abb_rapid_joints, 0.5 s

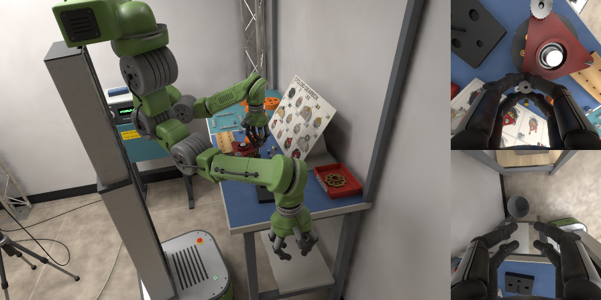R joints 64 -16 71 53 137 132 -97, 286 -576 131, 10 -2 -99, -97 24 -10, 25, tips 18 -20 146, 18 21 147, -18 21 147, -18 -20 147. L joints -35 10 28 77 116 153 84, 456 -64 117, 0 0 -100, -40 92 0, 0, tips 19 2 146, 18 -6 146, -18 -6 146, -18 6 147. Torso joints 783. Base. Camera 9 -951 759, 27 79 -56, 92 -38 -11
T_ROB_R: MoveAbsJ [64.3,-16.2,71.5,52.8,136.6,132.1,-97.4], vmax, fine, tool0;
T_ROB_R: g_MoveTo 25.0;
T_ROB_R: Set_thumb [18.3,-20.3,146.4];
T_ROB_R: Set_index [18.4,20.7,146.6];
T_ROB_R: Set_middle [-18.4,20.6,146.6];
T_ROB_R: Set_ring [-18.4,-20.4,146.7];
T_ROB_L: MoveAbsJ [-34.8,10.4,27.9,76.5,115.9,152.6,84.5], vmax, fine, tool0;
T_ROB_L: g_MoveTo 0.0;
T_ROB_L: Set_thumb [18.9,2.4,145.8];
T_ROB_L: Set_index [18.4,-5.7,146.3];
T_ROB_L: Set_middle [-18.4,-5.6,145.8];
T_ROB_L: Set_ring [-18.4,5.7,146.5];
Set_torso [783.4];
Set_base [0.0,0.0,0.0];

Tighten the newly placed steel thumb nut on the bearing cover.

T_ROB_R: Set_index [18.4,20.6,146.6];
T_ROB_R: Set_ring [-18.4,-20.4,146.5];
T_ROB_L: MoveAbsJ [-34.7,5.3,39.3,67.5,120.8,146.8,24.3], vmax, fine, tool0;
T_ROB_L: Set_thumb [18.0,-5.4,142.1];
T_ROB_L: Set_index [18.4,7.1,140.4];
T_ROB_L: Set_middle [-18.4,5.8,140.1];
T_ROB_L: Set_ring [-18.4,-7.4,140.5];
